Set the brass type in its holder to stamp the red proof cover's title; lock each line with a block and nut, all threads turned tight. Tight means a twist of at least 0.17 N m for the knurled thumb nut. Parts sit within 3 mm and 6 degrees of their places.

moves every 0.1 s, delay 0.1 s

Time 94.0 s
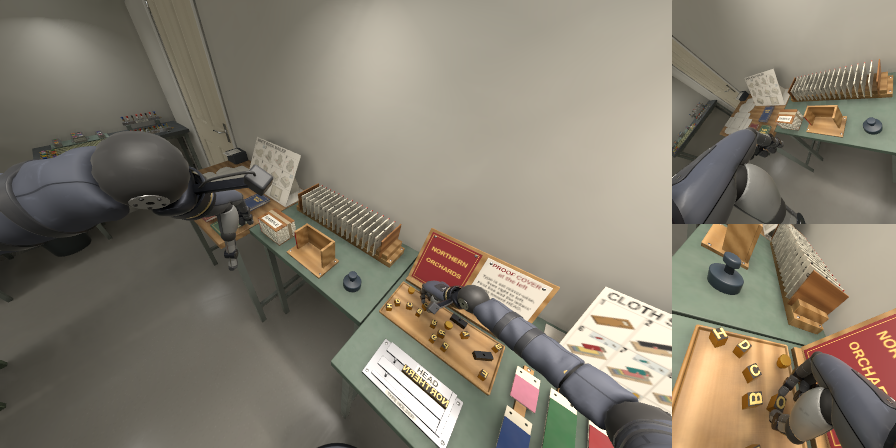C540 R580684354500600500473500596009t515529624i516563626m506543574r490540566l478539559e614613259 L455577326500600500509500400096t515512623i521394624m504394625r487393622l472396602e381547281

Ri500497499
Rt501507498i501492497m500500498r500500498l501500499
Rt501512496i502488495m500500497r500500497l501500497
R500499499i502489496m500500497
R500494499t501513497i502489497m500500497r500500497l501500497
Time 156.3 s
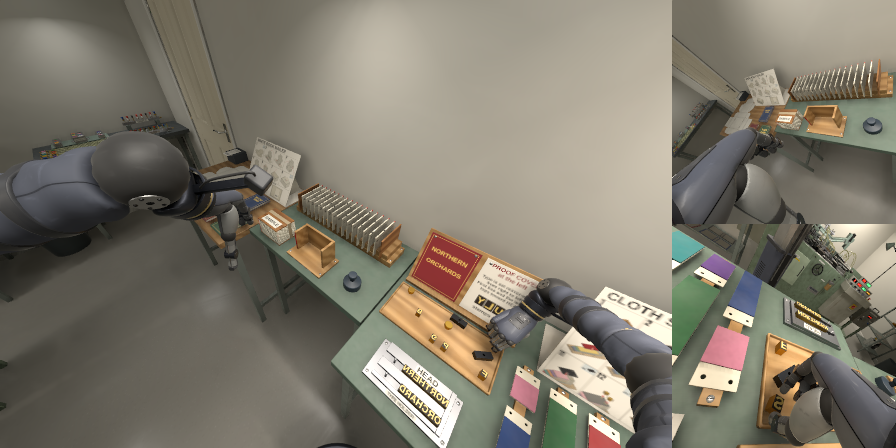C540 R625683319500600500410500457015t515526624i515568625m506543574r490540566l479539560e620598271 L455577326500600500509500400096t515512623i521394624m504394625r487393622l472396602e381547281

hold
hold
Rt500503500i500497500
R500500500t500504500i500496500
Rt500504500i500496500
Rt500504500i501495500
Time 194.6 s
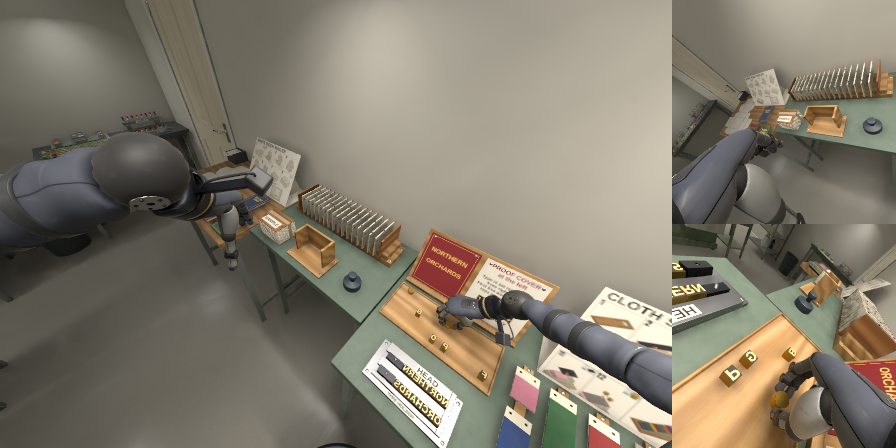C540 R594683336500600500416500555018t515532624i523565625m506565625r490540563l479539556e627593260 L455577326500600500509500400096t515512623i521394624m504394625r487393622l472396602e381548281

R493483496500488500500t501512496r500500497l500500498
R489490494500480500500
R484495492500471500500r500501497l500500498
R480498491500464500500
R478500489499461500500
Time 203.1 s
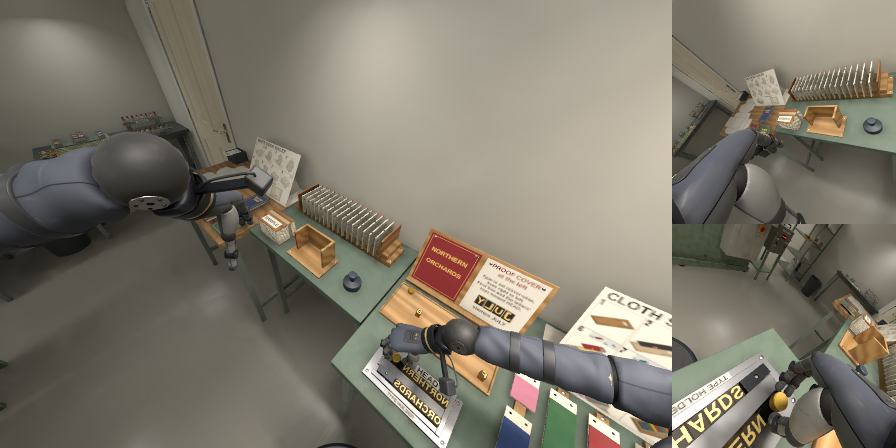C540 R545678310501600500405501532027t515526624i524567625m507568626r490541564l479539559e625594264 L455577326500600500509500400096t515512623i521394624m504394625r487393622l472396602e381548281

R499499500500465501500r500499501
R499499500499459501500
R499500500500450500500e477510531
R499500500500444500500
R499500501500442500500
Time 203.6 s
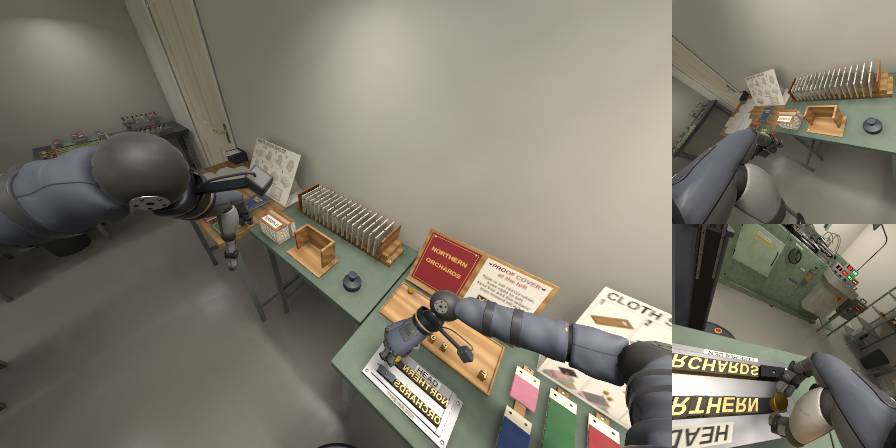C540 R544678310500600500409500459027t515526624i524567625m507568626r490540566l479539560e618596277 L455577326500600500509500400096t515512623i521394624m504394625r487393622l472396602e381547281

R499500501500442499500
R500500501500442499500e464502534
R500500500500443499500
R500500500500443499500e467495529
R500500500501442499500
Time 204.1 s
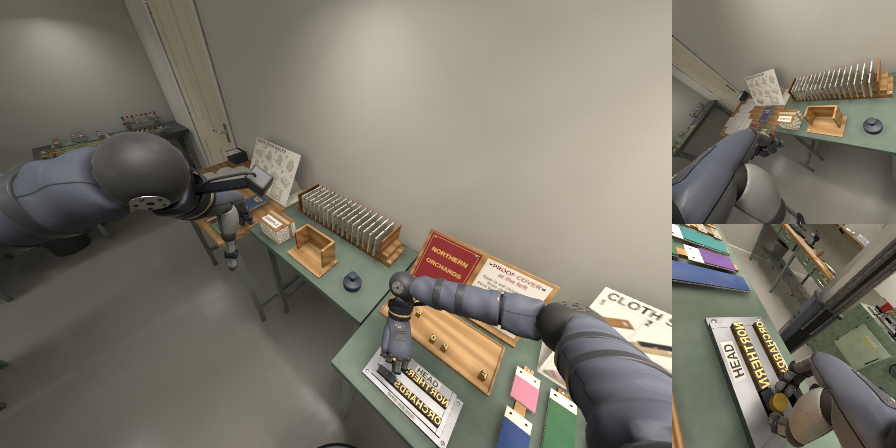C540 R544678310499600500495500400027t515526624i524567625m507568626r490540566l479539560e600599294 L455577326500600500509500400096t515512623i521394624m504394625r487393622l472396602e381548281

R500500501501442499500m500499500
R499502500500450499500t500504501i499496501m500494500
R499503499500461499500e485493512
R500503499501477500500t500504500i500495500e490490511
R500502500501493500500t500503499i500498499m500498499
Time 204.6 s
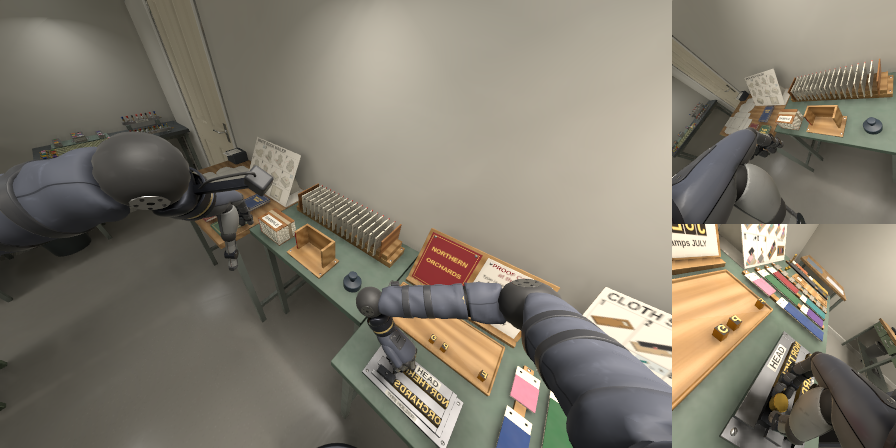C540 R544679310500600499579500439022t515528625i524565626m507564626r490540566l479539560e588596304 L455577326500600500509500400096t515512623i521394624m504394625r487393622l472396602e381548281

R500501501500507500500t501508497i500497498m500497498r500501498l500500498e499497502
R500500501500518500500t501509497m500496498r500500497l501500497
R501500500500532500500t501509498i499496499r500500497
R501500500500547500500t502510498m499494498r500500497l501501497
R501500500500555500500t502511497i499495499m499493498r500500497
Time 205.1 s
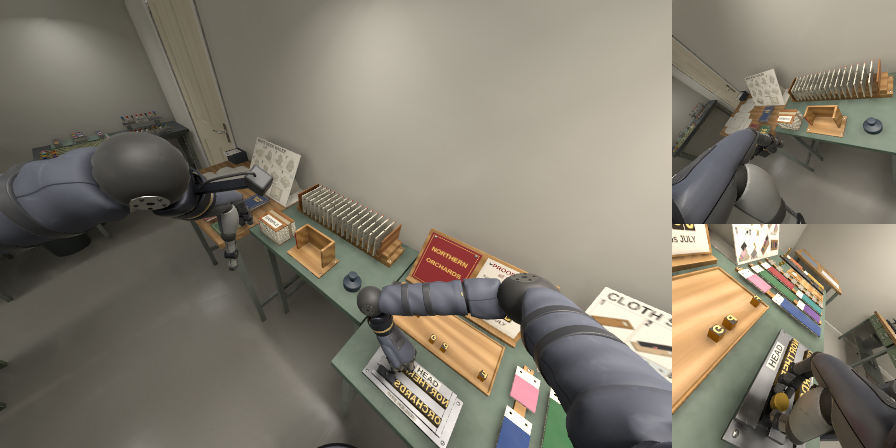C540 R544679310500600500565500424019t514529624i524563625m507564625r490540563l479539557e589595304 L455577326500600500509500400096t515512623i521394624m504394625r487393622l472396602e381548281

R501500500500556501500t502513496i499494498m499493497r500500497l500500498
R501500500500556501500r500500497l500500498
R501500500500557500500m500493497l500500498
R501500500501557500500t502513497r500501497l500501498
R501500499501557500500
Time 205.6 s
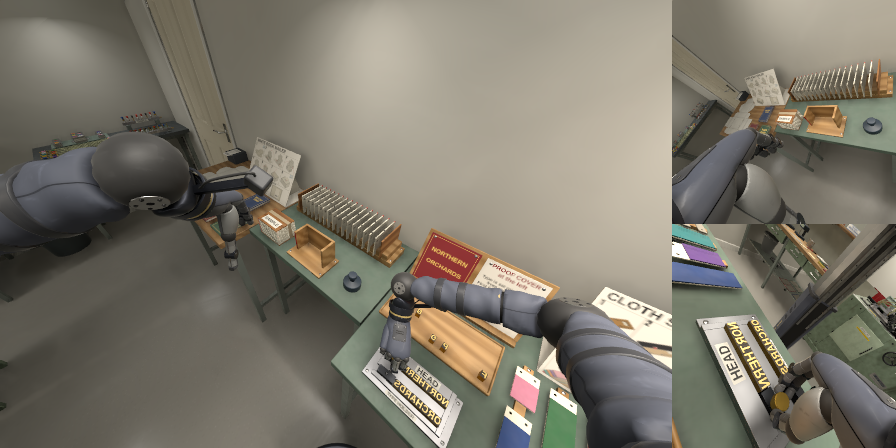C540 R544679310500600499466500406018t514530624i524563625m506563625r491540559l479540553e604598292 L455577326500600500509500400096t515512623i521394624m504394625r487393622l472396602e381548281

R501500499501557501500e535490466
R501500500501556501500r499501499l500501499
R501500500500551500500
R500500500500543500500
R500500500501538500500i499492498m500492497r500502499
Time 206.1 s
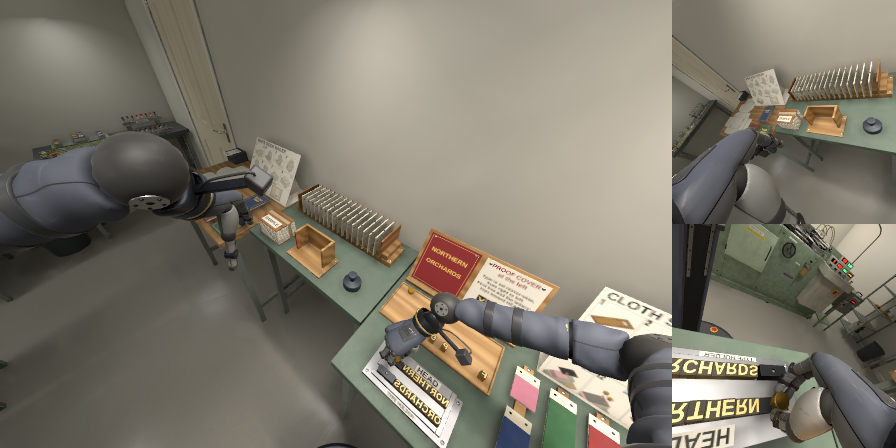C540 R544679310501600499402501482018t515531624i524563625m506563625r490542557l478541552e621593275 L455577326500600500509500400096t515512623i521394624m504394625r487393622l472396602e381548281

R500500499501536501500e511502474
R500500499501535501500t502511497i499493499m500493498l500500499e506515465
R499500499501535500500t501508498i499495499m500494499e501523461
R499500499500536500500t501510497i498494498m500493498
R499501499500539500500t502511497e489532459
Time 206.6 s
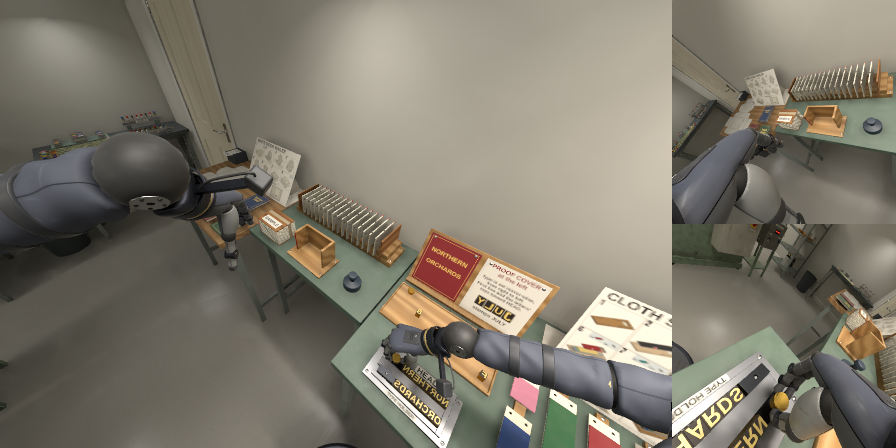C540 R544679310500600500413500549018t515530624i524563625m506563625r490543556l478542551e625597259 L455577326500600500509500400096t515512623i521394624m504394625r487393622l472396602e381548281

R499501500500542500500
R500500500500547500500i499495499m500494498
R500500500500553499500t502512497
R500500500500557499500
R500500500500557499500
